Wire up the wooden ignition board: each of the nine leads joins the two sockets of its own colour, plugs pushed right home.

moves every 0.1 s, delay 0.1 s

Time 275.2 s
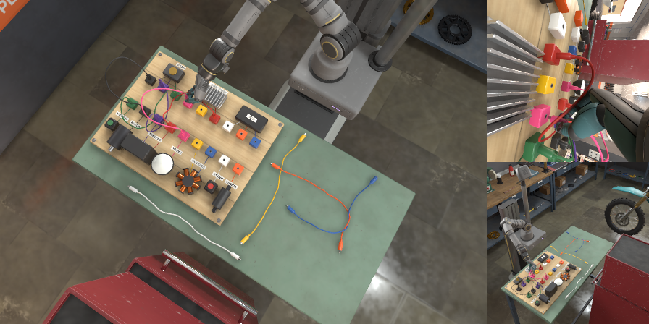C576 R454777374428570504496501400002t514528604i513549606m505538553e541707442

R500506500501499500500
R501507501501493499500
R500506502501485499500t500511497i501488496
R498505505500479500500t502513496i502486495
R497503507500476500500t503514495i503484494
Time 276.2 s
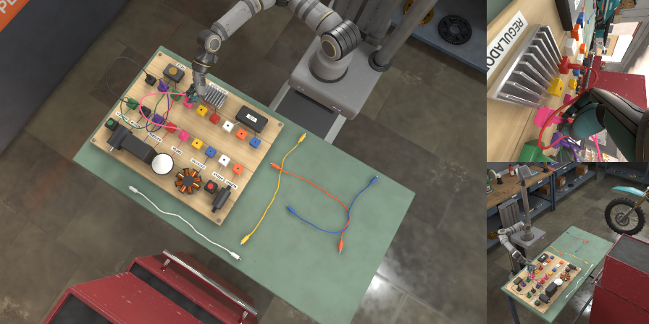C576 R454779375432570477534502406001t512530604i513549606m505538553e538741456

R499504500500506500500
R500504498501518500500
R500505498501523500500
R500505498501525500500
R500506498500525499500
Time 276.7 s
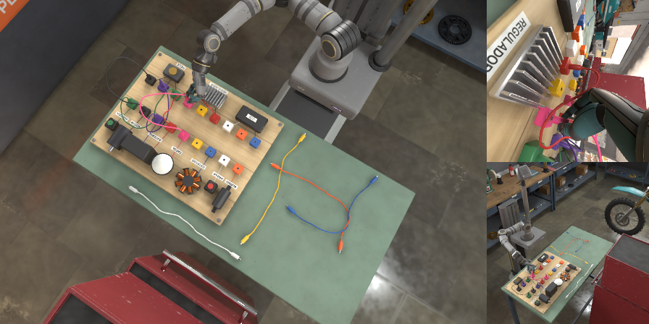C576 R454780375431570480530502404000t511531604i513549606m505538553e538739456

R500507497500525499500
R501508497500523499500
R501508498500513499500
R499504501500500500500e500512508
R497502504500491500500
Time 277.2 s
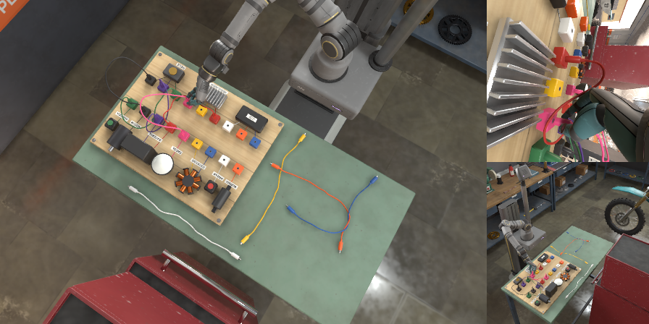C576 R455781374428570502499501400000t507531603i513549606m505538553e540711445

hold
R497502505
hold
hold
hold
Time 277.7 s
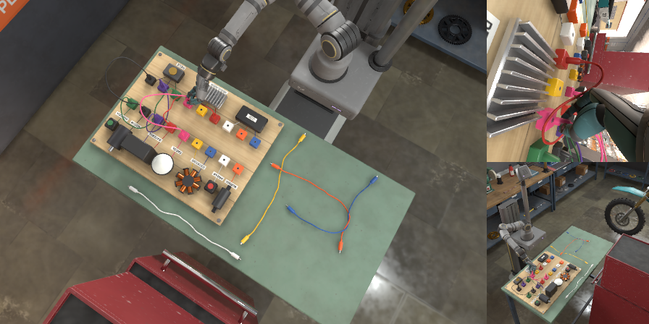C576 R455780374428569495507501400000t508531603i513549606m505538553e540724453

hold
R497503503493500496500
R497502504487500494500t507527487i506471484
R496501505487500494500t508529486i507469483
R497502505492499496500i507469482
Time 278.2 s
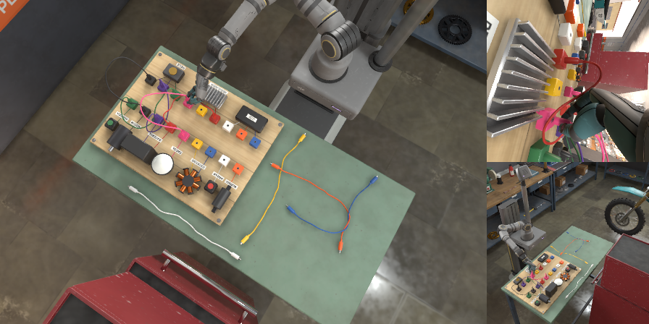C576 R454780375430571491507495400000t509531603i513549606m505538553e540729456

R497503504497492498500
R497504503499485499500t508529485i507468482
R496505504500479500500
R496505503500476500500
R496505503500474500500
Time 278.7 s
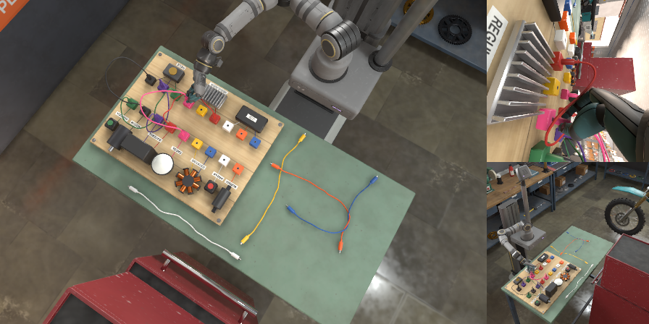C576 R454780376434572478519487403000t509531603i513550606m505538553e540744458

R497506502500476500500
R498506501500489500500
R499506500501505500500
R500505499501517500500
R500505498501523500500e511479514
